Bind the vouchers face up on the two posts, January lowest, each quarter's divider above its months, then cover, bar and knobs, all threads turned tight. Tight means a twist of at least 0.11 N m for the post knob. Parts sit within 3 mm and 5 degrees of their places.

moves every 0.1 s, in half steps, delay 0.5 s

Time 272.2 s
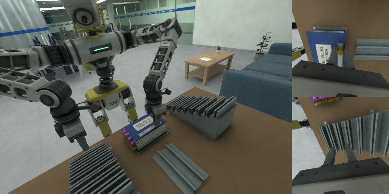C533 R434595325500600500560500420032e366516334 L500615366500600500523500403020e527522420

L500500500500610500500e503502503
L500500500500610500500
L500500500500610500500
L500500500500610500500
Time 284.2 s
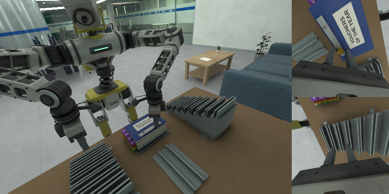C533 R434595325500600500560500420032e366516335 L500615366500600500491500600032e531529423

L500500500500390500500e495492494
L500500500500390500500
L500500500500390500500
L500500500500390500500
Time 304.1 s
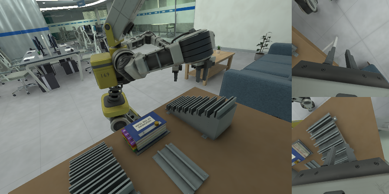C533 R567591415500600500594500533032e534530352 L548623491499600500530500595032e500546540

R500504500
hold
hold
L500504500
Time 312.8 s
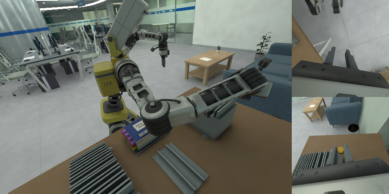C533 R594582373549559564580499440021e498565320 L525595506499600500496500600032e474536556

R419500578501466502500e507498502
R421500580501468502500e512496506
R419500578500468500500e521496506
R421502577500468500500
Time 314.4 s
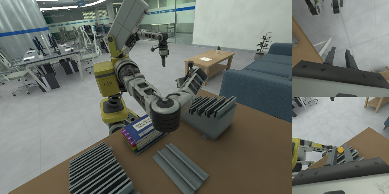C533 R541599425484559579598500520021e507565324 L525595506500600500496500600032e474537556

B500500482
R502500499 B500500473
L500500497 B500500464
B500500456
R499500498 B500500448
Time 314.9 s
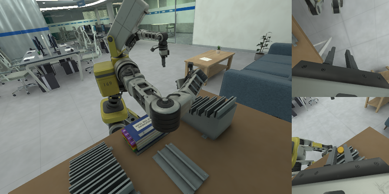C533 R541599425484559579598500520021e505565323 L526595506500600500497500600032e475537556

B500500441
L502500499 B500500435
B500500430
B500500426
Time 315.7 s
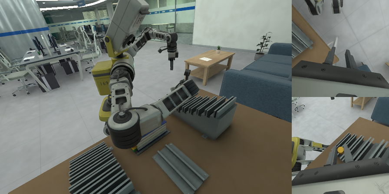C533 R533599399507559581600500492021e467565310 L541595481499600500524500597032e509537542

B500500422
R500500500 B500500425
B500500428
B500500432
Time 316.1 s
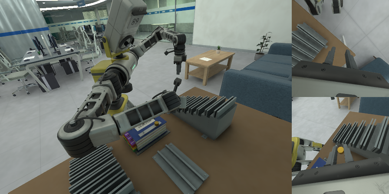C533 R520599379526559577595500468021e436565309 L548595457499600500547500588032e532537524

B500500438
B500500444
B500500451
B500500459
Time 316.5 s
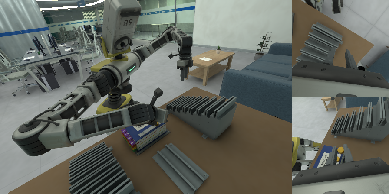C533 R504599363543559568585500447021e405565315 L549595432500600500566500575032e549537501

R501500502 L501500502 B500500468
B500500477
B500500487
R503500500 L500500503 B500500495
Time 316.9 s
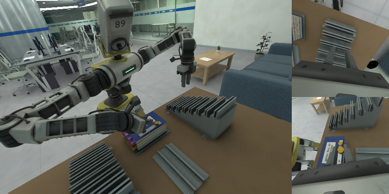C533 R489599354555559559573500432021e384565324 L546595413500600501579500561032e558537482

hold
hold
hold
R500502500
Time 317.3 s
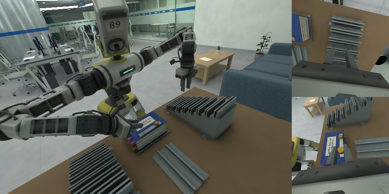C533 R481599350560559554567500426021e376565329 L543595405500600501584500554032e561537474

R498510501
R497522503
R496536501500502500500
R496544501
R497540503500502500500
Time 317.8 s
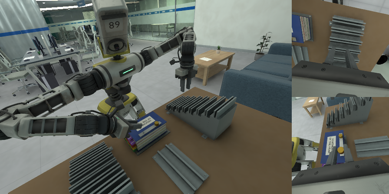C533 R481599350560559554567500426021e376565329 L543595405500600500584500554032e561537474

R498530501
R499514498500502500500
hold
R500500500
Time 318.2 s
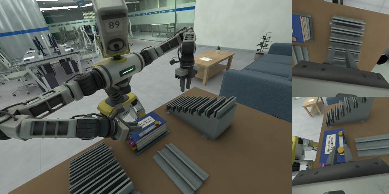C533 R480605351561559553566500425021e375566329 L543595405500600500584500554032e561537474

hold
hold
hold
hold
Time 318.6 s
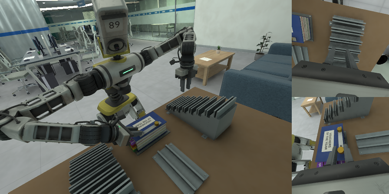C533 R480610351561559553565500424021e375566329 L543595405500600500584500554032e561537474

R512500508
R521500516
R523502522
R522502521
R513504513
R504508505
R500510500
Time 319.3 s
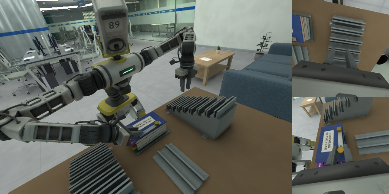C533 R482610352561559553565500424021e377566328 L543595405500600500584500554032e561537474

R500510500
R500508500
R500508500
R500508500
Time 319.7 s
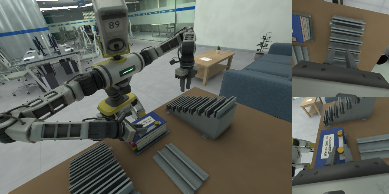C533 R485611355561559553565500424021e380566326 L543595405500600500584500554032e561537474

hold
hold
R501502502500500500513
hold
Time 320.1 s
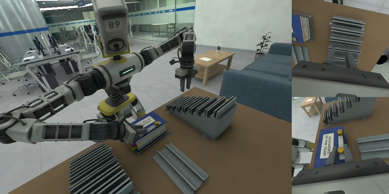C533 R485612355562558553565500424021e380566326 L543595405500600500584500554032e561537474

hold
hold
R499500498498500501500
R500500497497498505500
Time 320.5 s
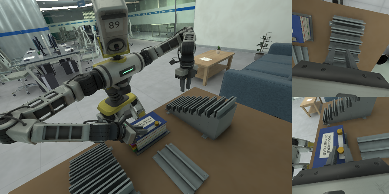C533 R485613355561559553565500424021e381567326 L543595405500600500584500554032e561537474

R502500499493496508500
R501500502488492510500
R500500503484490515500
R497500500478488520500
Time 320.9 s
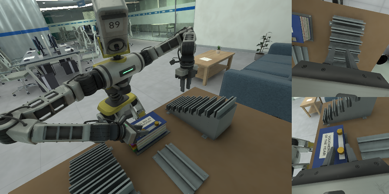C533 R485614356561559553565500424034e381567326 L543595405500600500584500554032e561537474

R499502498475486523500
R499502498475486523500e550478480
R499502498474484521500
R497502500474484521500
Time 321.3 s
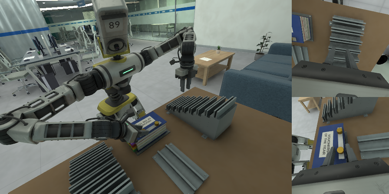C533 R485614356555566551569499427034e385566324 L543595405500600500584500554032e561537474

R497502500472486523500
R499502498471486521500
R499504498471484518500e558472492
R497504497471484518500
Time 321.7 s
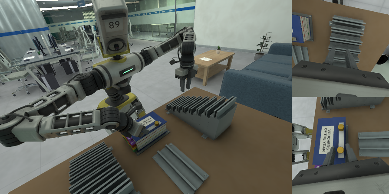C533 R485614355537583542576499435034e395562319 L543594404500600500584500554032e561536474

R497502497471486518500
R499502498474488516500
R499502498479490515500
R499502498483492511500
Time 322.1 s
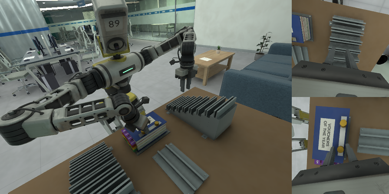C533 R484614355519595526583499445034e408557316 L543595405500600500584500554032e561537474

R499502498489494506500
hold
hold
R500500500500500500466
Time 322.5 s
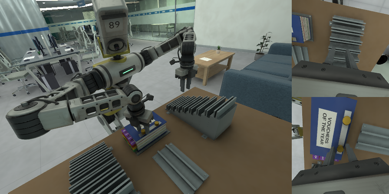C533 R484615354504600507589499454034e420552316 L543595405500600500584500554032e561537474

hold
hold
hold
hold
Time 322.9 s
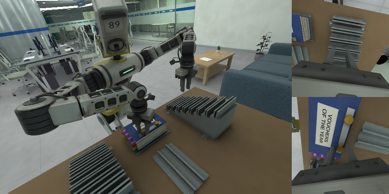C533 R484615354500600500590500457034e423551317 L543595405500600500584500554032e561537474

hold
R501502502500504500500
R501504502500526500500
R501504502500554500500e500494500
R501504502500582500500
R501504502500600500500
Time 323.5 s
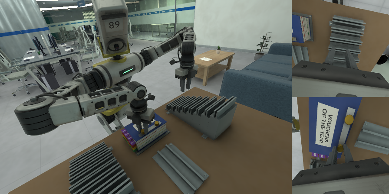C533 R484615354500600500590500457021e423551317 L543595405500600500584500554032e561537474

R501502502502608499500e500490503
R501502502502612499500
R501502502500612500500
R503502500500610500500
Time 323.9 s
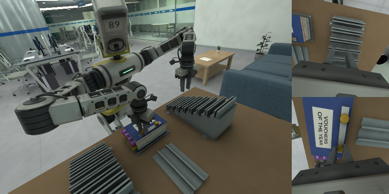C533 R484615354500600500575500433021e423550317 L543595405500600500584500554032e561537474

R503502500502610499500e498492501
R503502500502610499500
R502502499500610500500
R502502499500612500500
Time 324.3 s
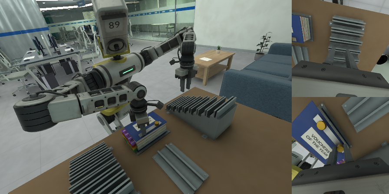C533 R484615354500600500502500400021e423548317 L543595405500600500584500554032e561537474

R502502499500612500500e500488503
R502502499500610500500
R502502499500610500500
R502502499500608500500
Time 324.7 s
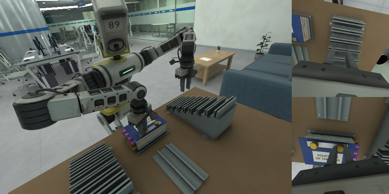C533 R484615354500600500428500430021e423547318 L543595405500600500584500554032e561537474

R500502500500592500500e503492503
R500502500500570500500
R500502500500538500500
R502500499500512500500
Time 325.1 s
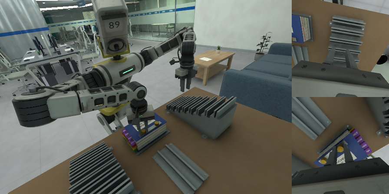C533 R484615354500600500400500507021e423545318 L543595405500600500584500554032e561537474

hold
hold
R500500500500500500512
hold
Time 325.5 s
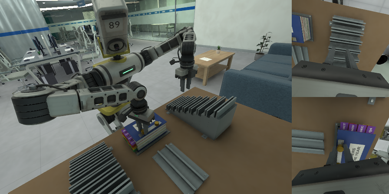C533 R484615354500600500422500563021e423544318 L543595405500600500584500554032e561537474

hold
hold
R500500500500478500500
R500500500500438500500
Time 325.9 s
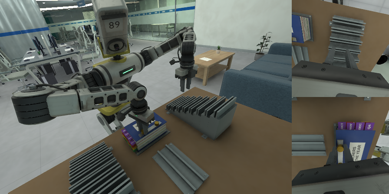C533 R484615354500600500424500565021e423544318 L543595405500600500584500554032e561537474

R500500500500408500500e499504498
R500500500500394500500
R500500500500390500500
R500500500500390500500e497506497
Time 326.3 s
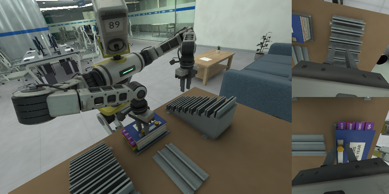C533 R484615354500600500420500560033e423544318 L543595405500600500584500554032e561537474

R500500500500390500500
R500500500500390500500
R502500499500390500500
R500500500500390500500e499504498
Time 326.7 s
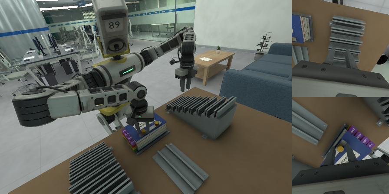C533 R484615354500600500401500488033e423546318 L543595405500600500584500554032e561537474

R500500500502390499500
R500500500500390500500
R500502500500390500500e502504499
R500500500500390500500
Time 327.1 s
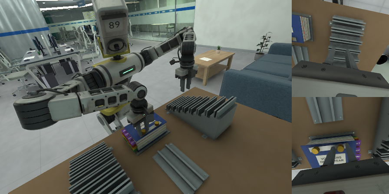C533 R484615354499600500442500418033e423548317 L543595405500600500584500554032e561537474

R500500500500390500500
R500500500500390500500
R500500500500390500500e500504500
R500500500500390500500
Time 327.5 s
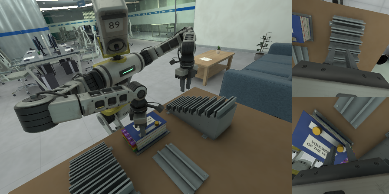C533 R484615354500600500522500402033e423549317 L543595404500600500584500554032e561537474

R500500500500390500500
R500500500500390500500e499504498
R500500500500390500500
R500500500500390500500
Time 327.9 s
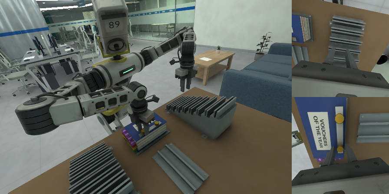C533 R484615354500600500587500451033e423551317 L543595405500600500584500554032e561537474

R500500500500392500500e500504500
R500500500500392500500
R500500500500390500500
R500500500500390500500e500502500
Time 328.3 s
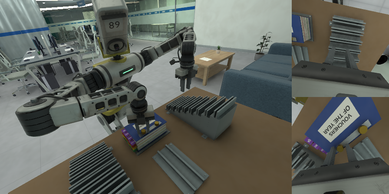C533 R484615354500600500595500531033e423552316 L543595405500600500584500554032e561537474

R500500500500392500500
R500500500500396500500
R500502500500422500500
R500500500500464500500
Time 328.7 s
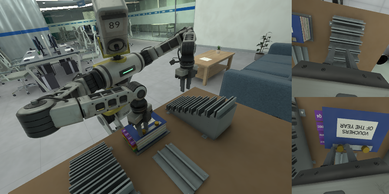C533 R484615354500600500541500591033e423553316 L543595405500600500584500554032e561537474

hold
hold
R500500500500500500467
hold
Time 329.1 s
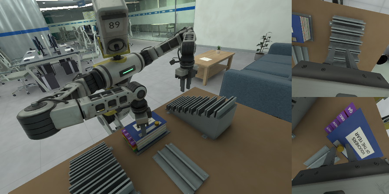C533 R484615354500600500470500595033e423555316 L543595405500600500584500554032e561537474

hold
hold
R500500500500522500500
R500500500500562500500e501492502
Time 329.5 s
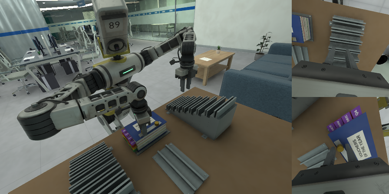C533 R484615354500600500466500594029e423555316 L543595405500600500584500554032e561537474

R500500500500592500500
R500500500500606500500
R500500500500610500500e501492502
R500500500500610500500
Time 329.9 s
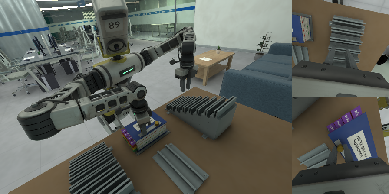C533 R484615354500600500472500596021e423555316 L543595405500600500584500554032e561537474

R500500500500610500500
R500500500500610500500e501492502
R500500500500610500500
R500500500500610500500
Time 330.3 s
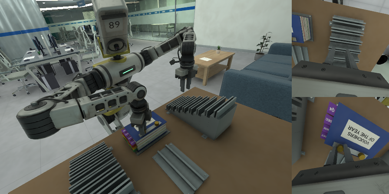C533 R484615354500600500546500589021e423553316 L543595404500600500584500554032e561537474

R501500502500610500500e500492500
R501500502500610500500
R501500502500610500500
R501500502502610499500e498494501
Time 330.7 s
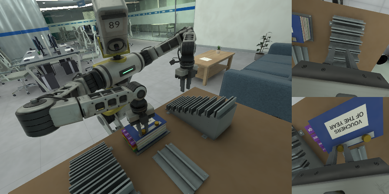C533 R484615354500600500597500525021e423552316 L543595405500600500584500554032e561537474

R501500502502610499500
R501500502500610500500
R503500500500610500500e501490502
R503500500502610499500
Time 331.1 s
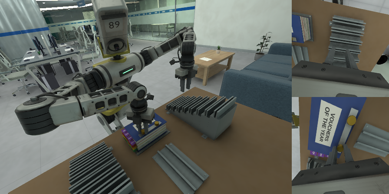C533 R484615354500600499584500445021e423551317 L543595404500600500584500554032e561537474

R503500500502610499500
R503500500500610500500e501490502
R503500500500610500500
R502500499500610500500
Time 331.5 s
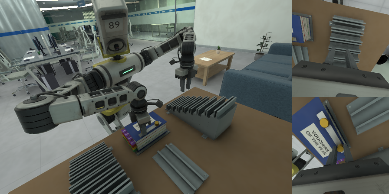C533 R484615354499600500516500401021e423549317 L543595404500600500584500554032e561537474

R502500499499610498500
R502500499499610498500e500488503
R502500499500610500500
R502500499500610500500
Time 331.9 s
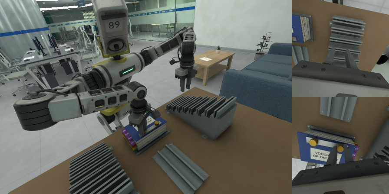C533 R484615354499600500438500422021e423547317 L543595405500600500584500554032e561537474

R502500499500608500500e500490503
R502500499500604500500
R502500499500578500500
R500500500499538498500
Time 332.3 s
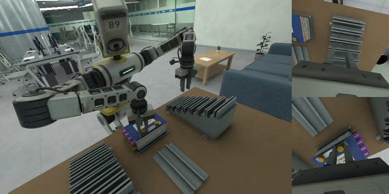C533 R484615354500600500400500493021e423546318 L543595405500600500584500554032e561537474

hold
R500500500500500500500
hold
hold
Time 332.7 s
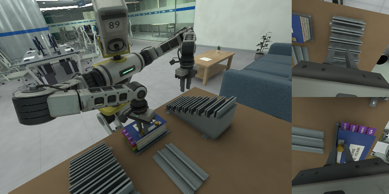C533 R484616354500600500421500561021e423544318 L543595405500600500584500554032e561537474

R500500500500500500511
hold
hold
hold
R500500500500476500500
